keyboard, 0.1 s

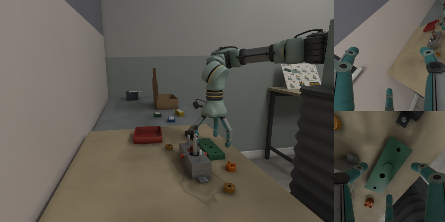R 166 289 769, 0 100 0, 99 0 16, 108, tips 0 -62 147, 53 31 147, -54 31 147. L 272 12 213, -89 11 44, 46 21 86, 142, tips 0 82 147, 71 -41 147, -71 -41 147. Base. Camera 337, 0 23 97, 100 2 0

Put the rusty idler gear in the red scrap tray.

R> a2 r4 s2 q1 x11 thumb 0 9 0 index -8 -4 0 middle 7 -4 0
